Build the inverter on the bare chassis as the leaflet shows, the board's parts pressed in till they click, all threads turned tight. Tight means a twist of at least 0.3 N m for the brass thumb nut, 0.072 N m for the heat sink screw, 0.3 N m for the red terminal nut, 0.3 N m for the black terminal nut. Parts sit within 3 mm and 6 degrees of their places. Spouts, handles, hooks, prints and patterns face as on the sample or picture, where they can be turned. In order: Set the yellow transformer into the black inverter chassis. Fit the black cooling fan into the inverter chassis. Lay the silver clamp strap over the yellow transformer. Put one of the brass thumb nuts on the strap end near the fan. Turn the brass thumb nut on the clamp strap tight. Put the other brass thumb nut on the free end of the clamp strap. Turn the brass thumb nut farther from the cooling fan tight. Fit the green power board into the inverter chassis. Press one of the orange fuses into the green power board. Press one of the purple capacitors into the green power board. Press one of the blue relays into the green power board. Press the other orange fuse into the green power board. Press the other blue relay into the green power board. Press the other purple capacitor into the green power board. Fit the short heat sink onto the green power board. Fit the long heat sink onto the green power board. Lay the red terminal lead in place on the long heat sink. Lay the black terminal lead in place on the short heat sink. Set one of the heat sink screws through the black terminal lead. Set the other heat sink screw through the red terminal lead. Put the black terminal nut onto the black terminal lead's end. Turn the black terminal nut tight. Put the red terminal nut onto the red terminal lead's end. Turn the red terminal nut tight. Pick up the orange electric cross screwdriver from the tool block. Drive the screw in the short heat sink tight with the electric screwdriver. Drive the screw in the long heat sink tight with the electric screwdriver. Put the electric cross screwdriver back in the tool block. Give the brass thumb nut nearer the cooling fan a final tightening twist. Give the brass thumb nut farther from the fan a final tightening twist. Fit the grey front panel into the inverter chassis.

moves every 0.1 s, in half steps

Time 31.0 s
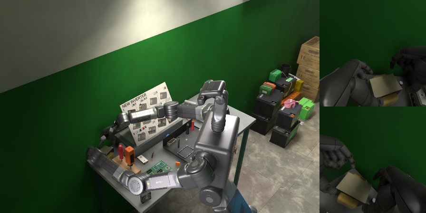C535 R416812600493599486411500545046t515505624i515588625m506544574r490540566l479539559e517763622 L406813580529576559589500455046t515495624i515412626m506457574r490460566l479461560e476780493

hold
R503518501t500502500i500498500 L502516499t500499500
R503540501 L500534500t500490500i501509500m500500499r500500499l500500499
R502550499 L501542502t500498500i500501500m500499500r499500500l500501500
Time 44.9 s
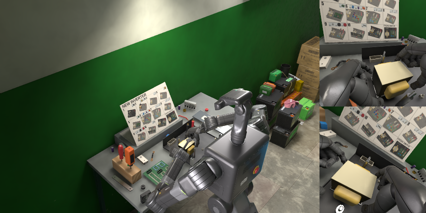C535 R550824617491599490427500569049t515503624i515590625m506544575r490540566l478539559e650766618 L533826595544575549574499433049t515497624i515409625m506457574r490460566l479461560e496805484

R499476498 L498476497
R501452497 L497450495
R504428500502498499500e508464509 L494424490501504502500
R515418505502494499500 L488414481500508504500
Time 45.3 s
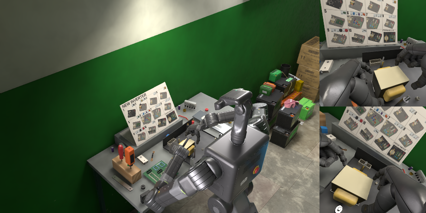C535 R550815617491599490427500568049t515503624i515590625m506544575r490540566l478539559e651762619 L532817594544575548574500432049t515497624i515409625m506457574r490460566l479461560e494803486

R536420520503486498500 L477436465501518509500
R560434530503478498500 L467470448501528513500e436454453
R571440537503474498500 L459490440501534516500
R574442538505472497500 L461498442501534516500
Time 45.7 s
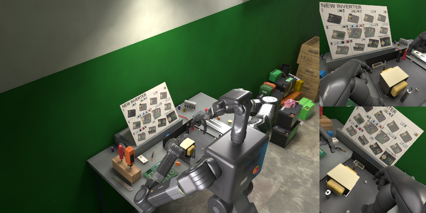C535 R562800623493599492418499557049t515503624i515590625m506544575r490540566l478539559e664750616 L526809584545579541560507420049t515497624i515409625m506457574r490460566l479461560e481793478

R575442540506472498500 L462500444501534516500
R575446540506472498500 L464502444500534514500
R575446540505472497500 L464502447500532514500
R573446539505470497500 L462502448501532516500
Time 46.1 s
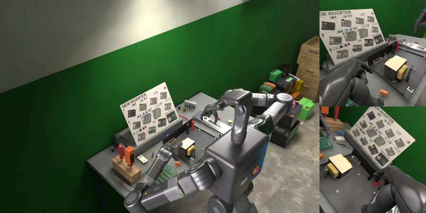C535 R576790631496600495409498542049t515503624i515590625m506544575r490540566l478539559e678740606 L519809574545584531540512409049t515497624i515409625m506457574r490460566l479461560e472782464

R574446541505470497500 L464502447501534516500
R571446537505472497500 L465502449501534516500
R569448537505474497500 L465502449501534516500
R562452534503476498500 L466500451500532514500
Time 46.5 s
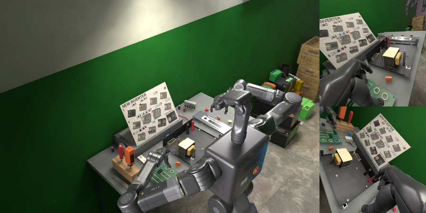C535 R593778640498600498402499522049t515503624i515590625m506544575r490540566l478539559e685735599 L511810562540589521515516402049t515497624i515409625m506457574r490460566l479461560e468769453

R547466525502480496500 L466500451500532514500
R531478516502486496500 L466502451501534516500
R514488507 L465504449501534516500
R504496502500498500500 L467502448501534516500
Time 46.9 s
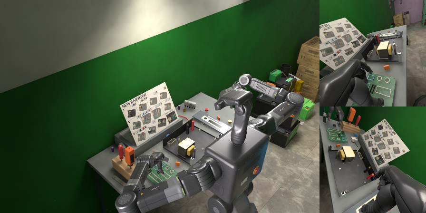C535 R602772645500600500400500509049t515503624i515590625m506544575r490540566l478539559e686734598 L503811552533593513489517402049t515497624i515409625m506457574r490460566l479461560e467761445

L467502448501534516500e503476472
L468502449501536516500
L467502448501534516500
L465504449501534516500
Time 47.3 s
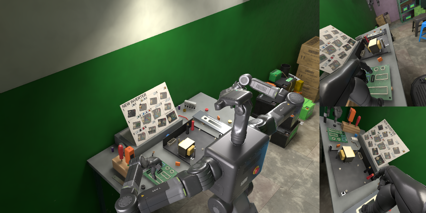C535 R603772645500600500400500509049t515503624i515590625m506544575r490540566l478539559e686734598 L495812539523597505461514409049t515497624i515409625m506457574r490460566l479461560e468757439

L465504446499534517500
L464502444499534517500
L463504443501534516500
L462504444500532514500
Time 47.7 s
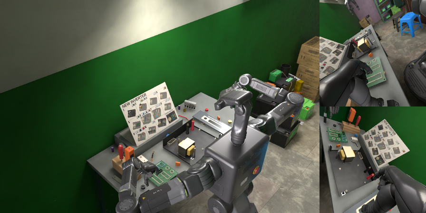C535 R602772645500600500400500509049t515503624i515590625m506544575r490540566l478539559e686734598 L487813527511599502438508422049t515497624i515409625m506457574r490460566l479461560e470754434

L464504447500530514500
L469504451500528514500
L474508460499522510500
L482510471500514507500
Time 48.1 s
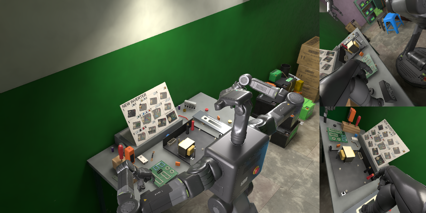C535 R602772645500600500400500509049t515503624i515590625m506544575r490540566l478539559e686734598 L480814516502600500423502436049t515497624i515409625m506457574r490460566l479461560e472752429

L489506486500508504500
hold
hold
hold
hold
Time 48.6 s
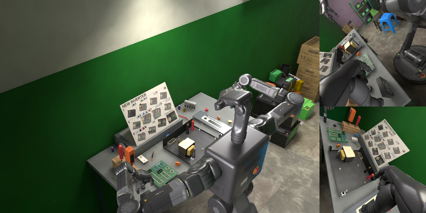C535 R602772645500600500400500509049t515503624i515590625m506544575r490540566l478539559e686734598 L479815515500600501421500439049t515497624i515409625m506457574r490460566l479461560e472752429

L500500500
R498498501 L499500503
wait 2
R498500501
hold
L500504500t500501500i500499500
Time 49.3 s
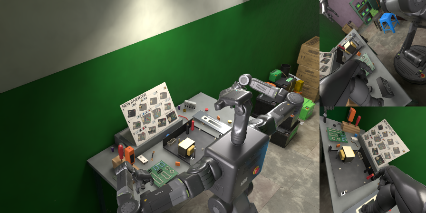C535 R602772645500600500400500509049t515503624i515590625m506544575r490540566l478539559e686734598 L479815515500600501421500439049t515497624i515409625m506457574r490460566l479461560e472752429

L500526500500502500500
L501548497498504501500
L501552497
L500542500
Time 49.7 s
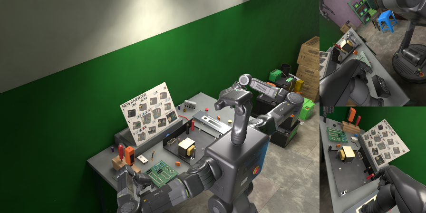C535 R602772645500600500400500509049t515503624i515590625m506544575r490540566l478539559e686734598 L479823515500600500420500440050t515497624i515409625m506457574r490460566l479461560e471755431

L498524501
hold
hold
hold
L499498498
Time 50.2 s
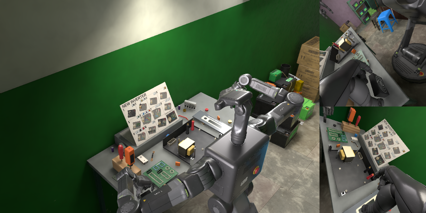C535 R602772645500600500400500509049t515503624i515590625m506544575r490540566l478539559e686734598 L479826515499600500420499440050t515497624i515409625m506457574r490460566l479461560e471756431

L500496500501500497500
L500496500
hold
hold
Lt500494500i500506500
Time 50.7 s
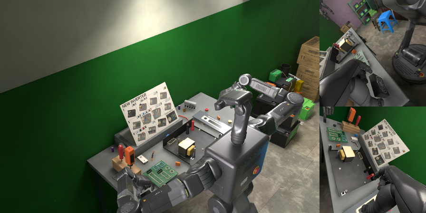C535 R602772645500600500400500509049t515503624i515590625m506544575r490540566l478539559e686734598 L479826515501600500420501440050t515497624i515409625m506457574r490460566l479461560e471756431

hold
Lt500494500i500506500
Lt500495500i500506500
Lt500495500i500506500
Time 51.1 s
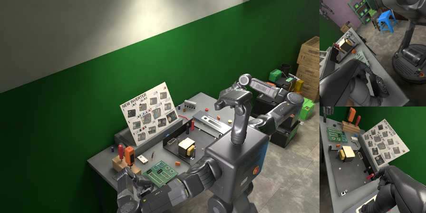C535 R602772645500600500400500509049t515503624i515590625m506544575r490540566l478539559e686734598 L479826515501600500420501440039t515491624i515416625m506457574r490460566l479461560e471756431

Lt500495500i500505500
Lt500495500i501506500
Lt501484499i502516499m500500497r500500497l500500498
Lt502473496i503526496
Lt502470494i502528494m500500497r500500497l501500497
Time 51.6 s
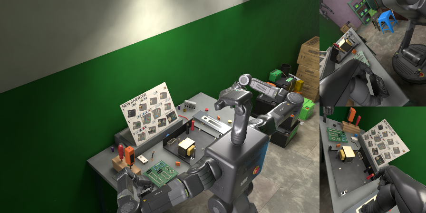C535 R602772645500600500400500509049t515503624i515590625m506544575r490540566l478539559e686734598 L479826515501600500420501440036t515489624i516419626m506457572r490460564l479461558e471756431

Lt502469494i502529494m500500497r500500497
Li503529493m500500497r500500497l501499498
Lm500500497r500500497l500500498
Lm500500497r500500497l500500498
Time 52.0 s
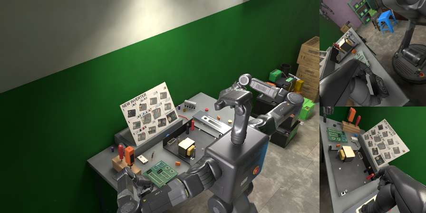C535 R602772645500600500400500509049t515503624i515590625m506544575r490540566l478539559e686734598 L479826515501600500420501440035t515488624i515419625m506457569r490460561l479460556e471756431

hold
L499486503m500500497r500499497l500499498e497488502
L502464506
L509454530t503469494m500500497l500499498
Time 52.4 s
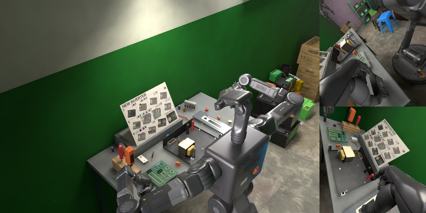C535 R602772645500600500400500509049t515503624i515590625m506544575r490540566l478539559e686734598 L479824515501600500420500440035t515488624i515420625m506456566r490460558l479460553e471754431

L523466566499496498500
L530474595m500499498r500499499
L533478603500496500500
L534478604500494500500
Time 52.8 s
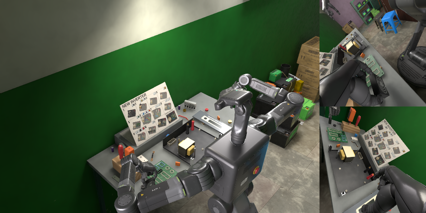C535 R602772645500600500400500509049t515503624i515590625m506544575r490540566l478539559e686734598 L485816533501600500421501438036t515488625i515420625m506456563r490459557l478459552e467758445

L534478604m500499500r499499499l500499499
L533478600503496501500e488510596
L533478600503494501500e492504595
L533478600e499504598
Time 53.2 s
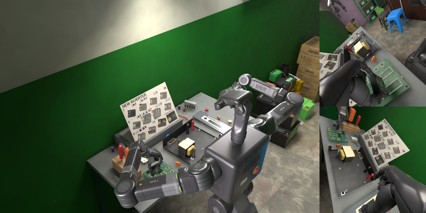C535 R602772645500600500400500509049t515503624i515590625m506544575r490540566l478539559e686734598 L493811555501600500424501435036t515488625i515420625m506455563r490458556l478458551e464761465

L534478602500496500500e505502601
L535478599500494500500e512498600
R499498498 L533478600e517494596
L533478600503496501500
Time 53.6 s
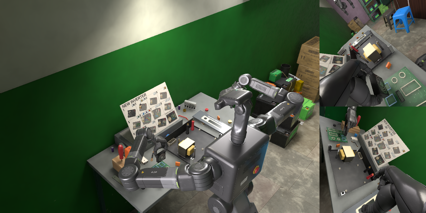C535 R602772645500600500400500509049t515503624i515590625m506544575r490540566l478539559e686734598 L501807577501600499426501433036t515488625i515420625m506455563r490458556l478458551e466761488

L534478602503494501500
L535478599t504469494r500499500
L535476599501496502500
L532478598501494502500
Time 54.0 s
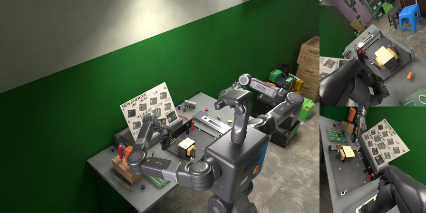C535 R602772645500600500400500509049t515503624i515590625m506544575r490540566l478539559e686734598 L508803600501600499428500431036t516488625i515420625m506455563r490457556l478458551e475759509

L532478598503494501500e559474593
L534484597502496499500
L534496597502496499500e585474593
L528526577501496502500e581480574
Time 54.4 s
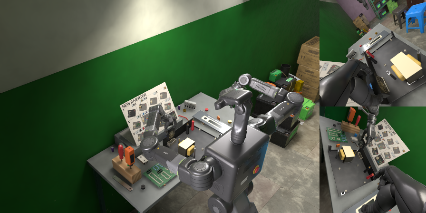C535 R602772645500600500400500509049t515503624i515590625m506544575r490540566l478539559e686734598 L516801622502600499431501428036t517488625i515420625m506455563r490457556l478458551e490754529

L516560547e564502547
L503574519503498501500e542524525
L497562502
L498536497
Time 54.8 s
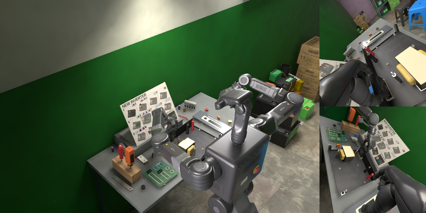C535 R602772645500600500400500509049t515503624i515590625m506544575r490540566l478539559e686734598 L518814629501600500432501427036t517488625i515420625m506455563r490457556l478458551e500756536

L500516496
L501502497
hold
hold
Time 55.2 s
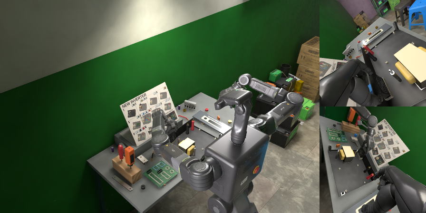C535 R602772645500600500400500509049t515503624i515590625m506544575r490540566l478539559e686734598 L518816628501600500432501427036t517488625i515420625m506455563r490457556l478458551e501758536

Lt501469494
hold
L498494494
hold
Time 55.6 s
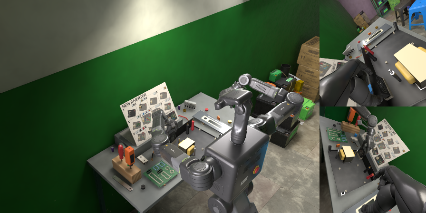C535 R602772645500600500400500509049t515503624i515590625m506544575r490540566l478539559e686734598 L518816628501600500432501427036t516488625i515420625m506455563r490457556l478458551e500758536

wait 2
L501498497
L501500497503502501500
L501502497506502501500
L501502497506502501500
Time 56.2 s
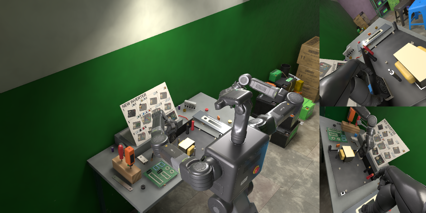C535 R602772645500600500400500509049t515503624i515590625m506544575r490540566l478539559e686734598 L518816628501600502431502428036t516488625i515420625m506455563r490457556l478458551e500758535

L501502497506502501500
L502506496
L501508497
L501510497
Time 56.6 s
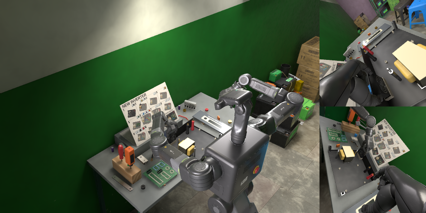C535 R602772645500600500400500509049t515503624i515590625m506544575r490540566l478539559e686734598 L518818628500600504430503428036t516489625i515420625m506455563r490457556l478458551e499759534

L501512497
L501496497
hold
hold
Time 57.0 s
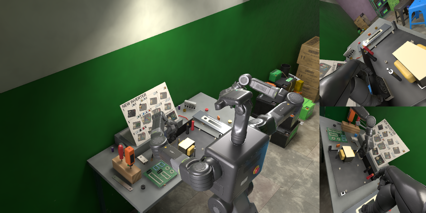C535 R602772645500600500400500509049t515503624i515590625m506544575r490540566l478539559e686734598 L518817628500600504430503428036t516489625i515420625m506455563r490457556l478458551e499760534

hold
hold
hold
hold
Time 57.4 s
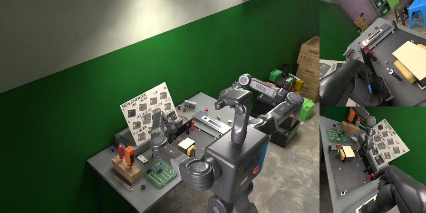C535 R602772645500600500400500509049t515503624i515590625m506544575r490540566l478539559e686734598 L518817628500600504430503428036t516489625i515420625m506455563r490457556l478458551e499760534

L501496497499500503500
L501494497498500504500
L501494497495500503500
L499496498495500503500
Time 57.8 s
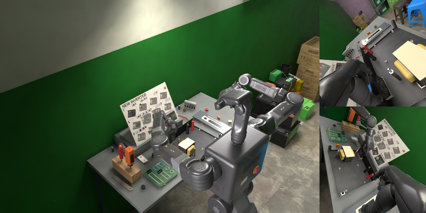C535 R602772645500600500400500509049t515503624i515590625m506544575r490540566l478539559e686734598 L518817628498600502430500428036t516489625i515420625m506455563r490457556l478458551e500759535

L501502497
L501506497
L501510497
L501510497
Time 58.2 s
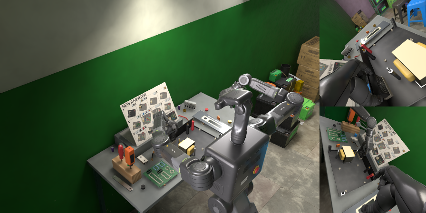C535 R602772645500600500400500509049t515503624i515590625m506544575r490540566l478539559e686734598 L518819628497600501430499428036t516489625i515420625m506455563r490457556l478458551e501759536

L501508497
L499508498
L499508498
L501508497
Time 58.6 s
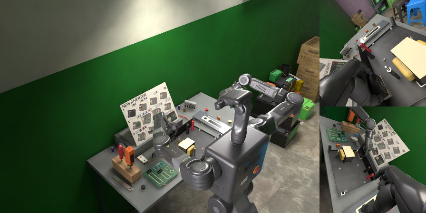C535 R602772645500600500400500509049t515503624i515590625m506544575r490540566l478539559e686734598 L518821629497600501430499428036t516489625i515420625m506455563r490457556l478458551e503760537

L500508496
L500508496
hold
L501502497
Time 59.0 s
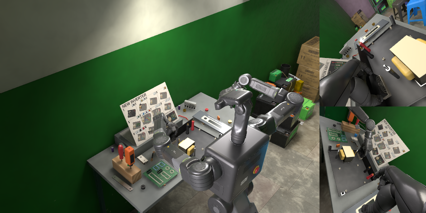C535 R602772645500600500400500509049t515503624i515590625m506544575r490540566l478539559e686734598 L518823629497600501430499428036t516489625i515420625m506455563r490457556l478458551e503761537

hold
hold
L499498498
hold
hold
